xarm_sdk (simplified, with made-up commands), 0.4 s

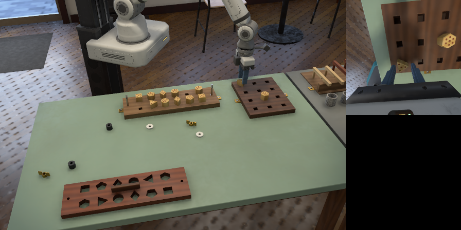R 608 -26 838, 0 0 -100, 55 -84 0, 40. Base. Camera 863 -1296 1642, -34 71 -62, 92 40 -4
arm.set_servo_cartesian([608.3, -25.6, 838.3, -179.9, 0.3, 33.1])
arm.set_gripper_position(312)
base.move(0.0, 0.0, 0.0)

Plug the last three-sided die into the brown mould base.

arm.set_servo_cartesian([608.6, -25.5, 817.5, -180.0, 0.0, 33.2])
base.move(0.2, 0.0, 0.0)
